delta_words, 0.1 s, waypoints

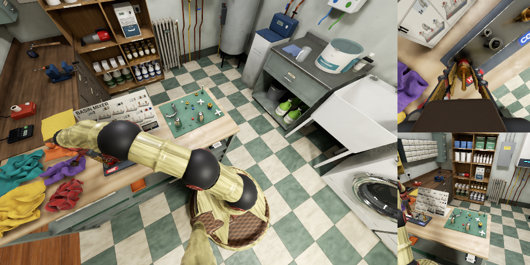R -562 786 264, 0 100 0, 97 0 -23, 37. Base. Camera 859, 1 86 50, 100 -1 0

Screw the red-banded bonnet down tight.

R up 1 cw 2 open 10 B500500500
